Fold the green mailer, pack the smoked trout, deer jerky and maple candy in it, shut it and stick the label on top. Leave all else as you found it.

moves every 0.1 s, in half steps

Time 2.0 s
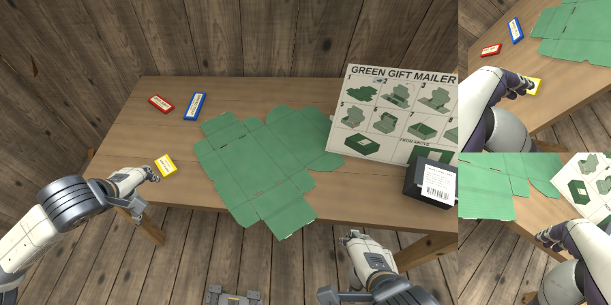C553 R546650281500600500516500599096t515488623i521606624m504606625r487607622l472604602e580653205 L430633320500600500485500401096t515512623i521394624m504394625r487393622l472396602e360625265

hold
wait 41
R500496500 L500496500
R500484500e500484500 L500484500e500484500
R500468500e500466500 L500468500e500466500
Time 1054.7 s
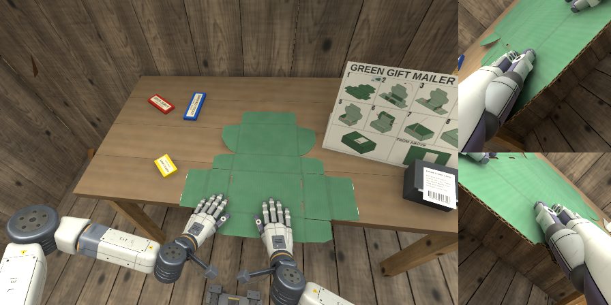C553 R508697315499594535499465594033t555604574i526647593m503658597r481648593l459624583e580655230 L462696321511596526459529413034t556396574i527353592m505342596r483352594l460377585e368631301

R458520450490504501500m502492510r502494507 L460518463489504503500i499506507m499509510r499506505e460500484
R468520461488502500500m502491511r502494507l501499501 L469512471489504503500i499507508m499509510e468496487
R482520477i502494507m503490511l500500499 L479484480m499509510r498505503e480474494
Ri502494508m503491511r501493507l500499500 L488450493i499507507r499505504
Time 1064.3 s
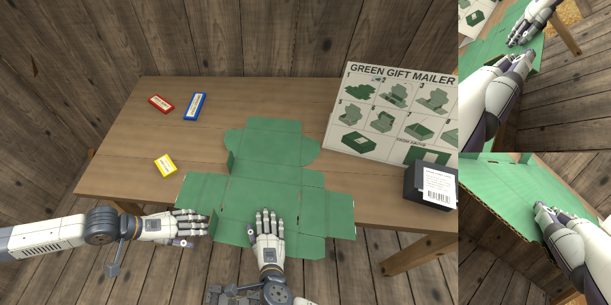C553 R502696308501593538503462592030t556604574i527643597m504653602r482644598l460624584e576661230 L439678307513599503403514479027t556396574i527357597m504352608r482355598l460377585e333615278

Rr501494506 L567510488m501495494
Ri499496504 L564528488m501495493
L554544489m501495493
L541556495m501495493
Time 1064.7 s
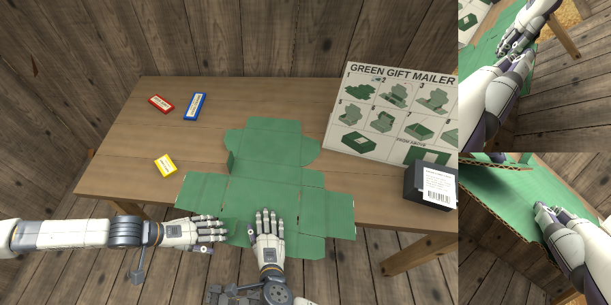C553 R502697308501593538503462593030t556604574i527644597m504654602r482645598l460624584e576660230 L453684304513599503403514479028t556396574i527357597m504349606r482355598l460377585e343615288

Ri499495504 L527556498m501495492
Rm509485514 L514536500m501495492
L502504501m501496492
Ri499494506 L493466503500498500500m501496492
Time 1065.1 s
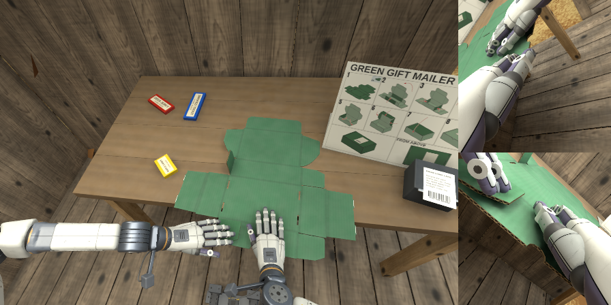C553 R502697308501593538503462593030t556604574i527643596m504654601r483645597l460624584e576660230 L455689303514599503403514479030t556396574i527357597m505345600r482355598l460377585e347620291

Ri499494506 L491436504500496500500m500496491
L488422504500494500500m500499498e482456484
L477426507499492497500m499502504e468456473
L447448509500488496500m499503506
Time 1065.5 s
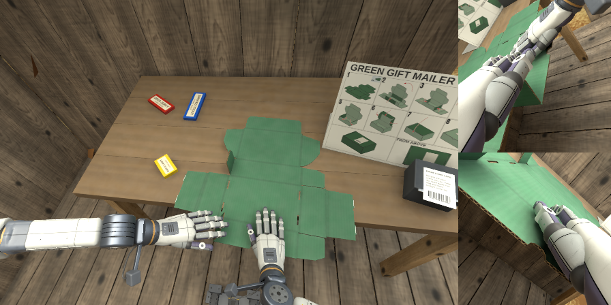C553 R502697308501593538503462592030t556604574i527643596m504654601r483645597l460624584e576661230 L452674304515599504404515475031t556396574i527357597m505343595r482355598l460377585e342613287

Ri498495506m509484514 L419472513501484494500m500502505
L400492513503482492500m500503504
L396508515503484492500
L400526517501484494500m500502502
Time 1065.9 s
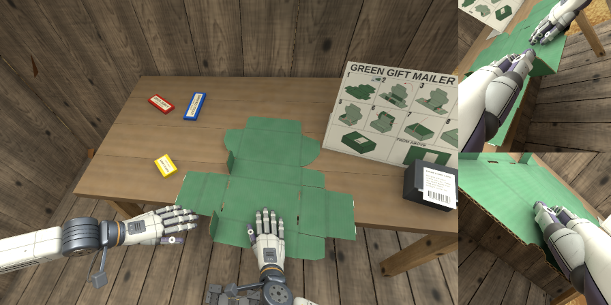C553 R502696308501593538503462593030t556604574i526643597m504654602r483645598l460624584e576660230 L431671306520598509410522463029t556396574i527357597m504347602r482355598l460377585e325615268

Ri499495505 L407542520501484494500
L419556520501484494500
Rr500494506 L428566521501486494500
Ri499495506m509484514 L432572521503486495500
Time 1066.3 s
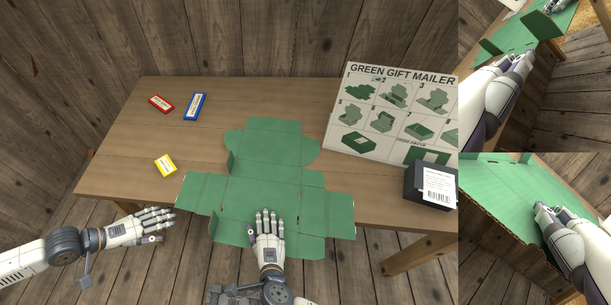C553 R502696308501593538503462593030t556604574i527643597m504654602r482645598l460624584e576660230 L414683310524596513416527454029t556396574i527357597m504347602r482355598l460377585e317619252

L441566519503488495500
Ri499495506 L464540513
hold
L500502504500500500500
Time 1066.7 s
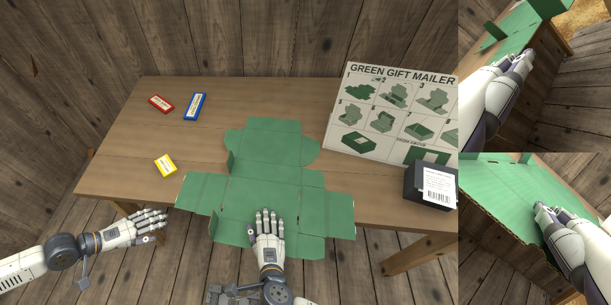C553 R502696308501593538503462592030t556604574i527643597m504653602r482644598l460624584e576660230 L408690312525596515418529451029t556396574i527357597m504347602r482355598l460377585e315621248

Ri499496505
hold
Ri499495506
R499528497484494499500i499492508 L503502495500498500500
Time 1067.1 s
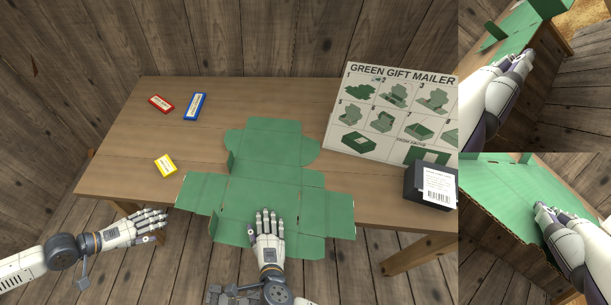C553 R502696308501592538503462592030t556604574i527643597m504653602r482645598l460624584e576660230 L408690312525596515418529450029t555396574i527357597m504347602r482355598l460377585e315621248

R502528497484490499500i499496504r501495506 L507502485500494500500
R507528497482488498500i499493507m509484514 L511502471499490502500
R511528497481486500500i499495504 L513502464497488501500
R513528499481484500500i499496503r500495505 L512502465498488499500
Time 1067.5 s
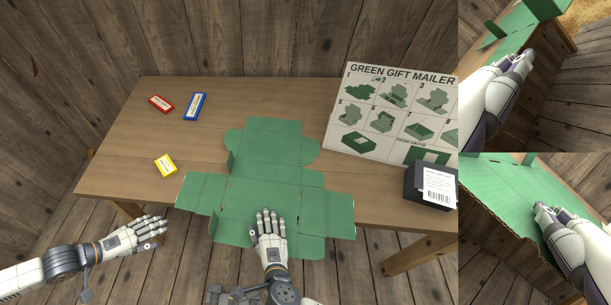C553 R504696308499592538497462592030t556604574i527643597m505653602r483645598l460624584e579658228 L410690305523596517422529445029t556396574i527357597m504347602r482355598l460377585e315621245

R510528499481486500500i498496504 L513502472500490500500
R507528500i498495505 L508502486500494500500
R503528499484494499500m508485515 L504502498
Rr498496505
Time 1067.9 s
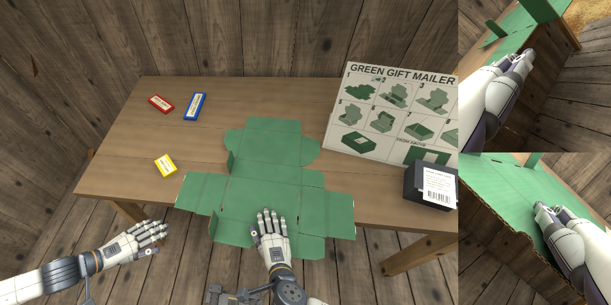C553 R505697308497592538492462592030t556604574i527643597m505654602r484644598l460624584e581655225 L411690302523596518424529442029t556396574i527357597m504347602r482355598l460377585e314621243

Ri498496504
R500526500481498500500m508484514
Rm508481517r498494505
Rm507481516r498494506
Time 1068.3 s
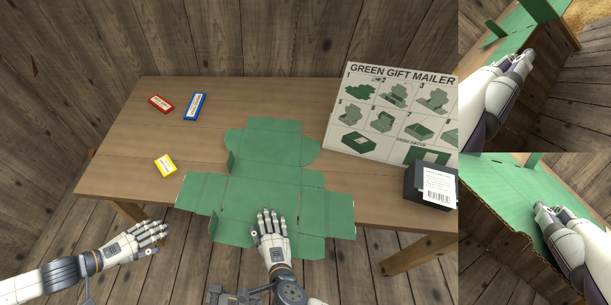C553 R505696308497592538492462592029t556604574i527643597m505653602r483644598l460624584e581655225 L411690302523596518424529442029t556396574i527357597m504347602r482355598l460377585e314621243

Rm507483514r497495504
Ri499497504r497496504
Rm507485513r497497503 L510500525500502500500
Ri499496505 L524496555499506502500
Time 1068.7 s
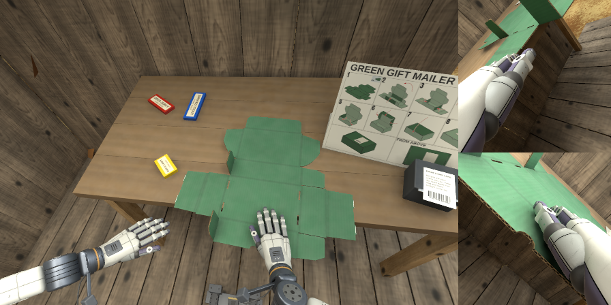C553 R505696308497593538492462592030t556604574i527643597m505653602r483644598l460624584e581655225 L412689305523596518423529443029t556396574i527357597m504347602r482355598l460377585e315621245

Rm507485513 L535494576498508503500e528494584
L536494582498508503500e535486588
Ri499496505 L533494582499506502500e538480583
L533496580499506502500
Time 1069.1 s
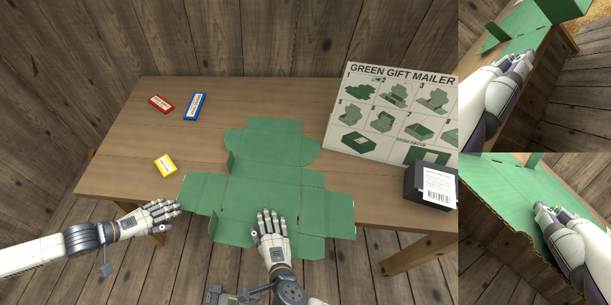C553 R505697308497593538492462592030t556604574i527644597m505653602r482645598l460624584e581655225 L420688321522596515420527447029t556396574i527357597m504347602r482355598l460377585e321619262

Rm506485514 L534504573499506502500
L532516562499504502500
Ri499495505 L526528545
L519538531
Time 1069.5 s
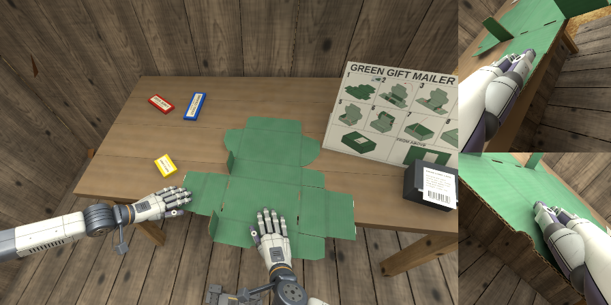C553 R505697308497592538492462592030t556604574i526644597m505653602r482645597l460624584e581655225 L425690331522597514418526449029t556396574i527357597m504347602r482355598l460377585e330617275

L510542518
Ri499496504r498497504 L502544508
L500536496497498501500
L499530487495496504500
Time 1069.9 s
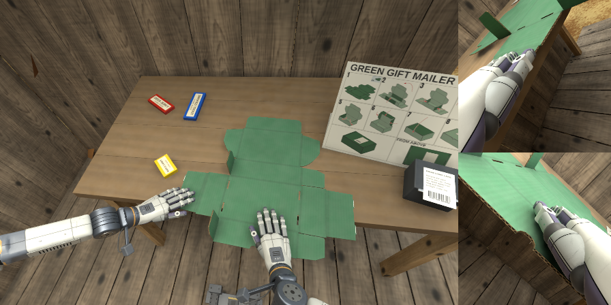C553 R505697308497593538492462592030t556604574i526644596m505654601r482645597l460624584e581655225 L427696333524596516419529448033t556396574i526353593m504342597r482352594l460377585e332622277

Ri500496505r498496504 L499524478494492506500m500503504
Rm506484515r498495505 L499520468493488507500m501506508
Rr498496504 L499518464494490506500m502507509
Ri500496504r498497503 L499518468496492507500i503505506r502505506
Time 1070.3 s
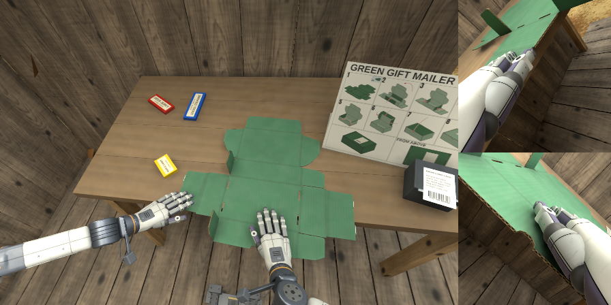C553 R505697308497593538492462592030t556604574i527644597m505654602r482645597l460624584e581655225 L427696328523596518424529443034t556396574i525352592m502341595r481351592l460377585e328628272

L499502478i503506507m503507509r503506507
L499482487i504507508m503508510r503506507
Rr498496504 L495466490i503507508m503509510r503505507
L491458487i501505506m502507508r501503504
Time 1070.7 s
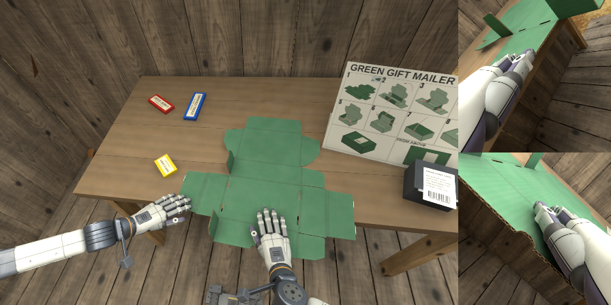C553 R505697308497593538492462592030t556604574i527644597m505654601r482645597l460624584e581655225 L426691325521596517424527441026t556396574i529360600m505350606r484357599l460377585e327627269

L477466476499502502500i499499499m500501501r499500500
Ri500496505r499496504 L460488458500504500500i498497496m499497497r499498498
L450504448499504497500m499496495r499498497
L450510445499504497500i499498498
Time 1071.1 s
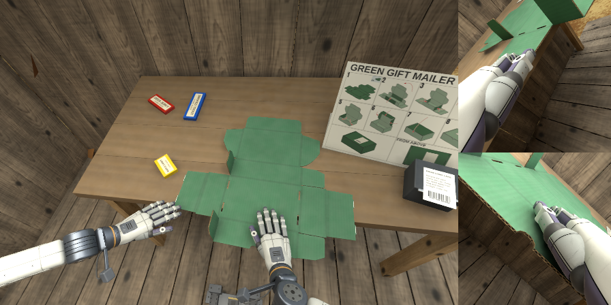C553 R505697308497593538492462592030t556604574i527644597m505654602r482645597l460624584e581655225 L418688315522596517423528443028t556396574i527357597m505348603r483356598l460377585e320624259

L450512445501504498500
L451512446501504498500
L465508462
hold
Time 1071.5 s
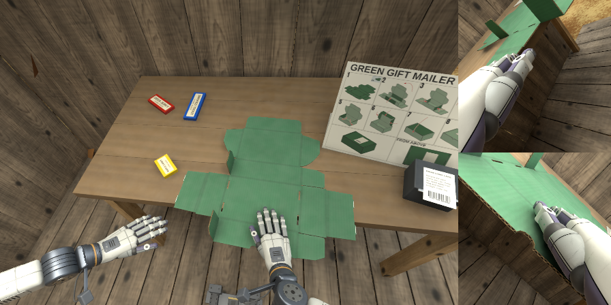C553 R505697308497593538492462592030t556604574i527644597m505654602r482645597l460624584e581655225 L409689306524596517422529445029t556396574i527357597m505347602r483356597l460377585e314621244

Ri500495504m506483515
hold
Ri500496503r499496505
Rm505484515
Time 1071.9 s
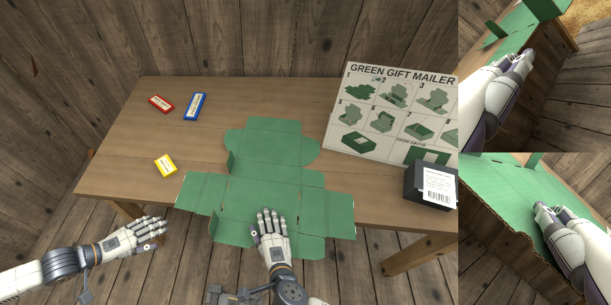C553 R505696308497593538492462592029t556604574i527643597m505653602r482645598l460624584e581655225 L409690305523596517422529445029t556396574i527357597m505347602r483356597l460377585e314621244

Ri500497503r499497504
Ri500498503 L513500525500502500500
Rr499497503 L530496554499504502500
Rr499497503 L543494574496504502500
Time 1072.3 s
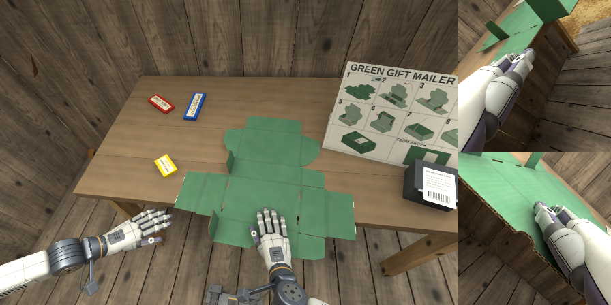C553 R505697308497593538492462592030t556604574i527644596m505654601r482645597l460624584e581655225 L413689312523596516421528446029t556396574i527357597m505347602r483356597l460377585e316622249

Ri500495505 L546494578496504502500e537502587
Ri500496505r499496504 L544496577499504502500e541496582
Ri500495505 L542498576501504503500
L540510565499504502500
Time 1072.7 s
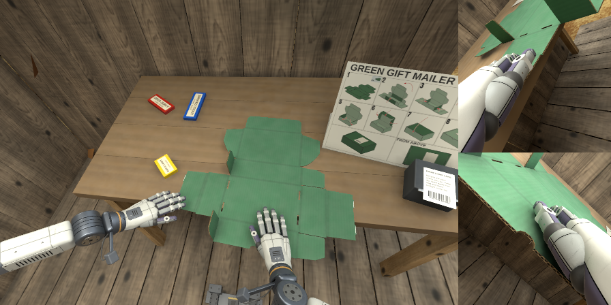C553 R505697308497593538492462592030t556604574i527643597m505654602r482645597l460624584e581655225 L422688327522596514419526448029t556396574i527357597m505347602r483356597l460377585e324622267

Ri500496505m505483515 L535524553499502502500
R500520500488498500500i499495506 L524538534
R500510500493500500500i500496505 L510544518
R500508500493500500500 L503546507
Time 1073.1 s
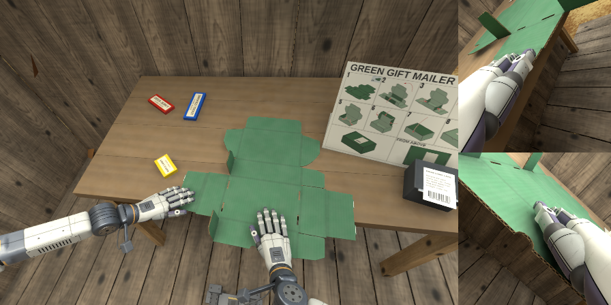C553 R505696308497592540492460591028t556604574i527642599m505651605r482643600l460624584e581655225 L427694333522596514418527449031t556396574i527356596m505345599r483355596l460377585e330624275

R498508499 L499548502r500501501
Ri499497503m504487511r500499501 L499544494496498502500m499501502r500501502
R500512500m504488510 L500536486494494506500r500503505
Ri499498502r501500500 L499530476492492509500i501504505m499505506r500505507
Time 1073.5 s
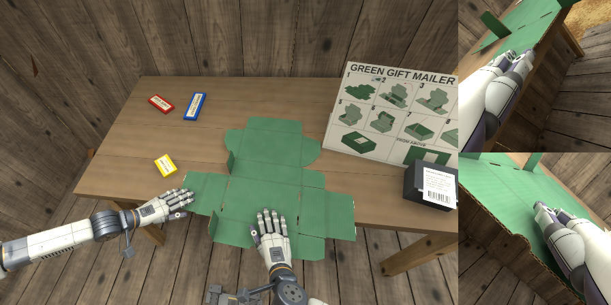C553 R505696308497592539492461592027t556604574i527640600m505650605r482642600l460624584e581655225 L427697332526595518421532448035t556396574i525351590m504340593r481350590l460377584e330629273

Rm504489509 L498526466491488511500i502507509m500505507r500505507
Ri499499501r500501499 L500524462491490511500m501507509r501506508
Ri499499500m503490509r500502498 L498524466492492509500i503509511m501509511r502507509
Ri499500500r500502498 L498524477492496509500i504509512m501510513r503508510l500501502
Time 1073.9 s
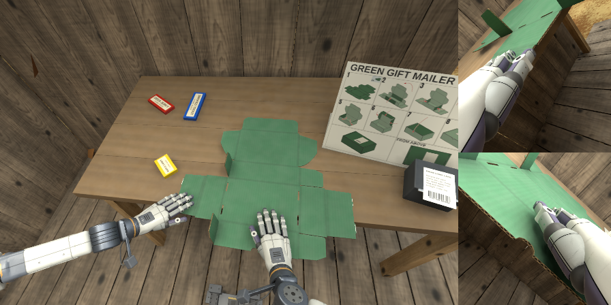C553 R505696308497592539492461592027t556604574i527640600m506650605r482644599l460624584e581655225 L427697327525595519425531442035t556396574i524352590m503341594r480350591l460377584e327634269

Ri499501498m502491509r500502498 Li504510512m502510513r503509511
Rm502491508 Li505509511m502511514
Ri500501498m501493507 L498528492491500511500i505510511m502511514r503510511l500500499
Ri501502499m501494506 Li506510511m502512515r503510512l500499498
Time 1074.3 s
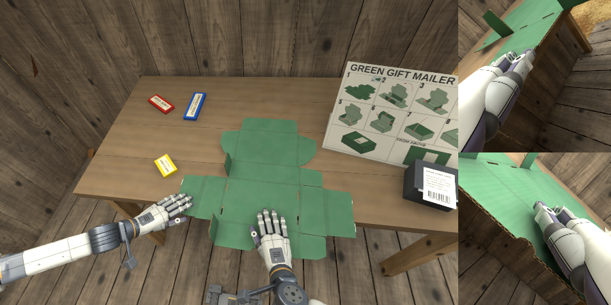C553 R505696308497592539492461592027t556604574i526641598m506651605r482645597l460624584e581655225 L427697327525595520425532441034t556396574i525353592m503342596r481351593l460377586e327634268

R500512504494500499500 Li505511512m502514515r503511512l500500499
Ri500501499m501494506 Li505512513r503512512
Rm501494506 Li505513513m502514515r503512512
R500510504491502499500m500495506 L495528490m502515514r503511511
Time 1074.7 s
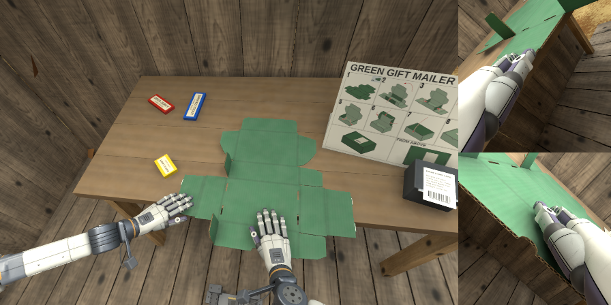C553 R505696308497592539492461592029t556604574i526643597m506652604r482645597l460624584e581656225 L428696327525594521426533442030t556396574i526356596m504345601r482355597l460377585e327634268

R493516500488508500500m500495505e492506521 L495510492492502509500i505512511m502513513r503511511
R488522497486514500500e482516529 L497488493494502506500i505511510m502514513
R484528495486518500500i501499501e476526530 L496468495495500504500m501512510
R487530494484516499500 L487462490498502503500i502507506m501510507r501507506
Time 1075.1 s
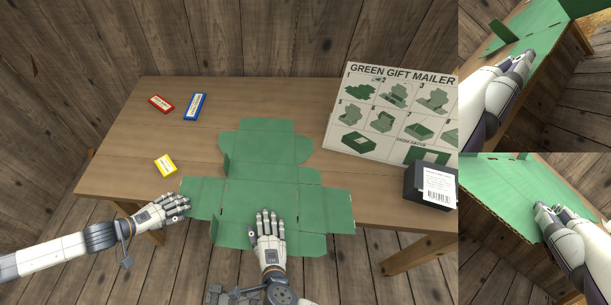C553 R503697307500593537500463593033t556604574i526646593m505656598r482648594l460624584e578659229 L427692326525595520426532441020t556396574i531366606m506356611r485364606l460377585e326632267

R492528495484510499500i501498503m500490511 L470474472499504502500i498496497m500501500r499495496
Rt501500500i502498503r501496505l500498502 L451492453498506503500i496492493m499492493r498492492
Ri502496505m499489513l500498502 L443504441496508502500i496491491m498490492r498491492
Rt499500501i502495506m499488513r501495507l500499501 L443506441496508502500i498494494m499493494r499495494
